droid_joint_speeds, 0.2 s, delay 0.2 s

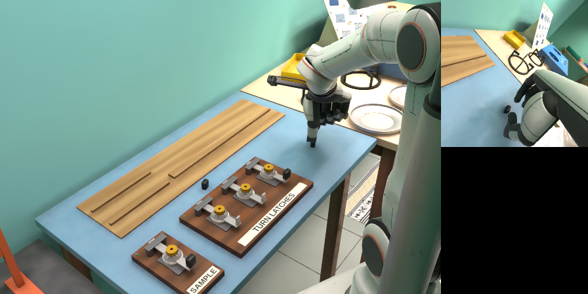R joints 13 -1 125 -50 38 55, 543 -172 44, -2 1 -100, 67 -74 -2, 15, tips 24 41 155, 24 92 157, 9 62 105, -14 57 94, -30 55 84. Torso joints 359. Base. Camera -288 490 736, 75 -34 -57, -44 -90 -4

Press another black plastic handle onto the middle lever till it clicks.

[0.01, 0.01, 0.01, 0.00, -0.03, 0.00, 0.89, 0.000, 0.000, 0.000, 0.000, 0.000, 0.000, 0.000, 0.000, 0.000, 0.000, 0.000, 0.000, 0.000, 0.000, 0.000, 0.000, 0.000, 0.000, 0.00]
